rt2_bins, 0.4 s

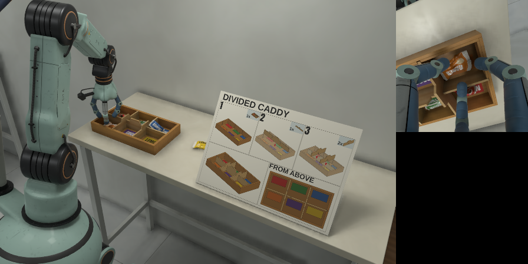R 313 176 908, -1 7 -100, 69 72 4, 44, tips 0 -30 147, 26 15 147, -26 15 147. Base. Camera -459 -827 1647, 67 50 -55, 60 -80 1

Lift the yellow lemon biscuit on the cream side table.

0 133 109 148 101 132 155 156 128 123 128 132 131 128 124 130 128 128 128 128
